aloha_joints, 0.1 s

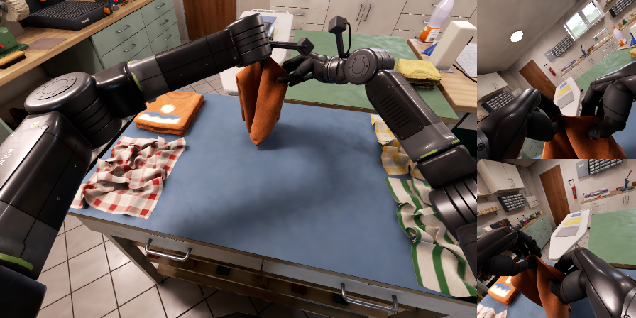R joints 71 20 -49 67 72 -47 49, 680 -13 1087, 4 82 -58, 100 -1 5, 10, tips 16 39 121, 21 62 124, 4 66 124, -13 64 122, -28 66 110. L joints 91 18 -79 77 27 -64 66, 701 37 1128, 52 -2 -85, -85 3 -53, 0, tips 14 -42 123, 21 -56 125, 5 -57 126, -13 -52 122, -28 -54 109. Torso joints 306. Base. Head 9 46. Camera 89 12 1396, 67 10 -74, 15 -99 -1
[1.589, 0.307, -1.375, 1.343, 0.465, -1.121, 1.152, 0.00, 0.014, -0.042, 0.123, 0.021, -0.056, 0.125, 0.005, -0.057, 0.126, -0.013, -0.052, 0.122, -0.028, -0.054, 0.109, 1.243, 0.355, -0.857, 1.166, 1.261, -0.826, 0.853, 0.10, 0.016, 0.039, 0.121, 0.021, 0.062, 0.124, 0.004, 0.066, 0.124, -0.013, 0.064, 0.122, -0.028, 0.066, 0.110, 0.306, 0.000, 0.000, 0.000, 0.151, 0.798]

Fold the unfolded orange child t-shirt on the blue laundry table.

[1.589, 0.308, -1.374, 1.344, 0.465, -1.122, 1.152, 0.01, 0.017, -0.051, 0.120, 0.021, -0.049, 0.123, 0.005, -0.053, 0.124, -0.013, -0.052, 0.122, -0.028, -0.053, 0.109, 1.243, 0.355, -0.857, 1.167, 1.260, -0.826, 0.853, 0.05, 0.016, 0.043, 0.121, 0.021, 0.058, 0.123, 0.004, 0.063, 0.124, -0.013, 0.061, 0.122, -0.028, 0.063, 0.110, 0.306, 0.000, 0.000, 0.000, 0.148, 0.798]
